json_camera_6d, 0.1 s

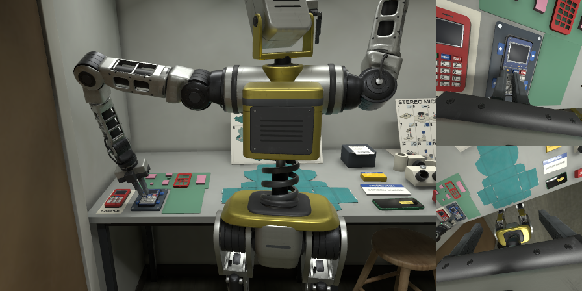R 258 -341 1131, 3 95 31, 98 3 -17, 110. L -275 167 1276, 28 81 52, 96 -24 -15, 12. Base. Camera 589, -3 -95 -31
{"right": {"position": [0.258, -0.341, 1.131], "rotation": [0.172, -0.310, 0.935, 0.985, 0.027, -0.172], "gripper": 0.110}, "left": {"position": [-0.275, 0.167, 1.276], "rotation": [-0.001, -0.544, 0.839, 0.960, -0.236, -0.152], "gripper": 0.012}, "base": [0.000, 0.000, 0.000]}

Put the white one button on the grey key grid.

{"right": {"position": [0.258, -0.341, 1.131], "rotation": [0.171, -0.310, 0.935, 0.985, 0.027, -0.172], "gripper": 0.110}, "left": {"position": [-0.275, 0.170, 1.277], "rotation": [0.000, -0.544, 0.839, 0.960, -0.235, -0.153], "gripper": 0.009}, "base": [0.000, 0.000, 0.000]}
